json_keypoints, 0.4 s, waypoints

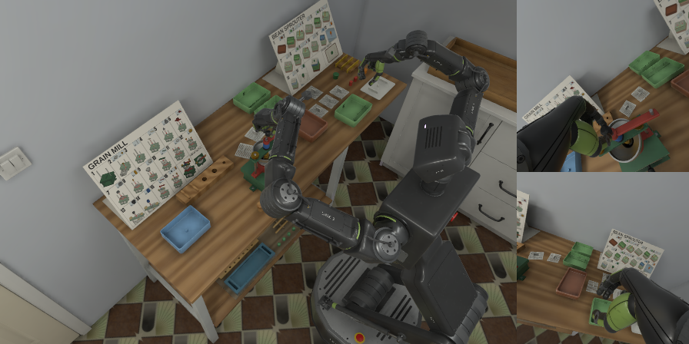R 436 -309 319, 4 26 -97, 98 -17 -1, 26, tips 15 26 124, 24 67 125, 6 67 125, -10 40 66, -22 39 60. L 560 102 270, 0 0 -100, -100 -1 0, 4, tips 15 -34 124, 15 -62 125, 7 -45 63, -10 -43 56, -22 -42 51. Base. Camera -39 780 1287, 41 -42 -81, -73 -68 -1
{"right": {"points": [431.3, -340.0, 434.6, 413.0, -305.2, 319.0, 458.1, -313.1, 318.5], "thumb": [14.8, 26.3, 124.3], "index": [24.0, 67.1, 125.2], "middle": [6.3, 67.0, 125.0], "ring": [-9.8, 39.9, 66.0], "little": [-21.6, 38.6, 59.5]}, "left": {"points": [559.8, 101.5, 390.3, 547.8, 101.5, 270.3, 572.0, 101.7, 270.3], "thumb": [15.3, -33.9, 123.8], "index": [15.4, -61.6, 125.0], "middle": [6.7, -44.6, 62.6], "ring": [-10.3, -43.2, 55.6], "little": [-21.9, -41.7, 50.8]}, "base": [0.0, 0.0, 0.000]}

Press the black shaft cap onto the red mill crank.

{"right": {"points": [431.1, -340.8, 434.3, 412.7, -305.9, 318.7, 457.8, -313.8, 318.2], "thumb": [14.8, 25.5, 124.5], "middle": [6.8, 67.2, 125.0], "ring": [-9.8, 39.8, 65.9], "little": [-21.4, 38.5, 59.5]}, "left": {"points": [562.2, 105.9, 387.2, 552.5, 106.2, 267.2, 572.5, 106.5, 267.3], "thumb": [17.2, -52.5, 117.4], "index": [18.6, -44.3, 118.9], "middle": [6.7, -44.7, 62.5], "ring": [-10.5, -43.5, 55.3], "little": [-21.4, -41.5, 51.2]}, "base": [0.2, 0.0, 0.000]}
